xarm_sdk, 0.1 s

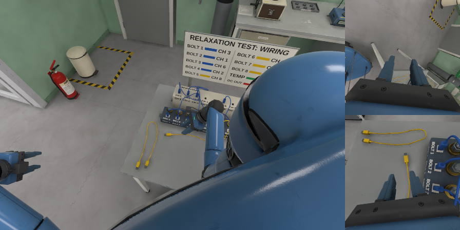R 401 -346 943, 30 53 -79, 85 -52 -3, 36. L 556 265 1124, 40 -32 -86, 67 -54 51, 40. Base. Head -36 57. Camera 88 -42 1750, 44 -32 -84, -58 -81 0
right.set_servo_cartesian([401.4, -345.7, 943.5, -177.5, -37.6, 56.9])
right.set_gripper_position(324)
left.set_servo_cartesian([556.4, 264.5, 1123.7, 149.4, -0.2, 51.2])
left.set_gripper_position(361)
base.move(0.0, 0.0, 0.0)
head.move(-35.7, 57.0)

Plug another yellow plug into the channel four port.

right.set_servo_cartesian([422.1, -334.3, 917.5, -179.1, -49.1, 58.5])
left.set_servo_cartesian([555.9, 265.1, 1123.8, 149.4, -0.2, 51.2])
base.move(-0.2, 0.1, 0.0)
head.move(-35.6, 57.0)
